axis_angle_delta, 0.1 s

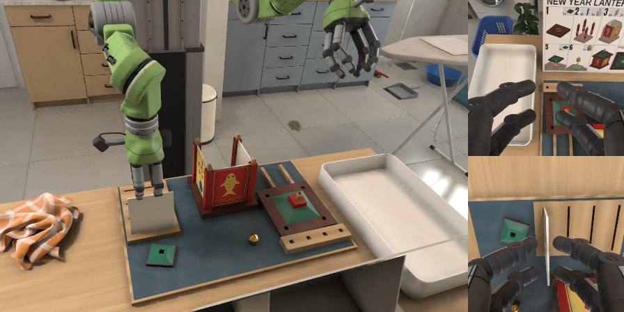R 598 -172 156, 0 0 -100, -100 0 0, 15, tips 18 -16 147, 18 15 146, -18 16 146, -18 -15 146. L 591 280 391, 65 0 -76, -1 -100 0, 22, tips 18 18 146, 18 -19 146, -18 -19 146, -18 19 146. Base. Camera 1200 -234 679, -75 31 -59, 33 94 8

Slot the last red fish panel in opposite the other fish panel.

right position: -0.2 0.0 -1.8; rotation: 0.93 0.12 -0.33 0.2; gripper: 1.5; index: 0.0 0.0 0.0; middle: 0.0 0.0 0.0; ring: 0.0 0.1 0.0
left position: 0.0 0.0 0.0; thumb: 0.0 0.0 0.0; index: 0.0 0.0 0.0; middle: 0.0 0.0 0.0; ring: 0.0 0.0 0.0
base: 0.0 0.0 0.0
